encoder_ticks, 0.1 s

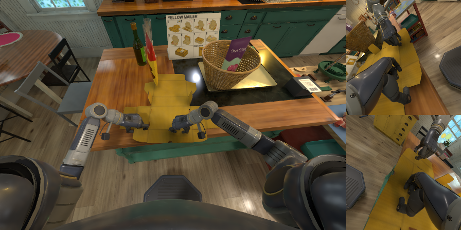R joints 48 45 -94 95 70 -62 -45, 391 -35 -1, 0 0 -100, 6 100 0, 14, tips 17 26 107, 17 66 107, 6 43 74, -9 40 66, -21 39 59. L joints 76 32 -81 96 70 -86 -68, 393 184 14, 1 -6 -100, -18 98 -7, 32, tips 16 -14 108, 16 -78 108, 6 -43 74, -10 -40 66, -22 -39 59. Torso joints 639. Base. Head 0 57. Camera 102 2 627, 54 0 -84, 0 -100 0
2599,2560,977,3127,2845,1341,1537,14,17,26,107,17,66,107,6,43,74,-9,40,66,-21,39,59,2917,2415,1128,3145,2850,1074,1269,32,16,-14,108,16,-78,108,6,-43,74,-10,-40,66,-22,-39,59,639,0,0,2048,2045,2698

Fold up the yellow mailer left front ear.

2600,2556,972,3118,2842,1345,1529,16,18,26,108,16,68,109,6,43,74,-10,40,66,-21,39,59,2892,2426,1140,3172,2859,1069,1313,29,17,-17,107,16,-78,108,6,-43,74,-10,-41,66,-21,-40,59,639,0,0,2048,2046,2697
